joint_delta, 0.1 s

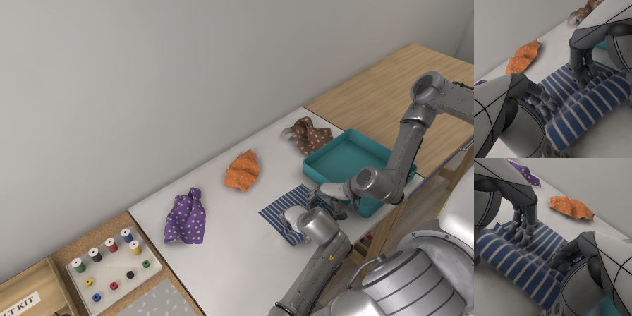R joints 61 45 -115 125 -3 -68 123, 455 -72 819, 0 14 -99, 99 17 2, 67, tips 12 9 134, 25 93 136, 7 92 135, -11 92 131. L joints 20 30 -67 122 -4 -78 72, 456 27 819, 0 -14 -99, -99 17 -2, 66, tips 12 -10 134, 25 -92 136, 7 -92 135, -12 -92 131. Torso joints 790. Base. Camera 46 549 1783, 58 -41 -70, -62 -79 -5

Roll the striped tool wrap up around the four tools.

R506498496496504507505497t500502500i500497500m500497500r500497500 L501499501497503501499496t500497500i500503500m500504500r500503500 B500500500
